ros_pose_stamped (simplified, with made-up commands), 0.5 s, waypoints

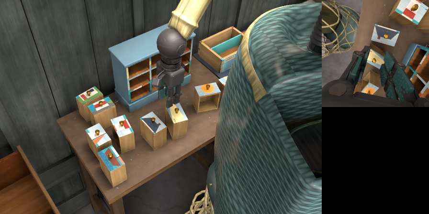R 370 211 1031, 1 1 -100, 93 38 1, 33. Camera -401 429 1899, 64 -16 -75, -23 -97 0
pose: {position: {x: 0.3697, y: 0.2114, z: 1.0306}, orientation: {x: 0.558, y: 0.830, z: 0.007, w: 0.001}}
gripper: {position: 0.0333}

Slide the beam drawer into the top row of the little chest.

pose: {position: {x: 0.3987, y: 0.1734, z: 0.9692}, orientation: {x: 0.672, y: 0.740, z: 0.002, w: -0.001}}
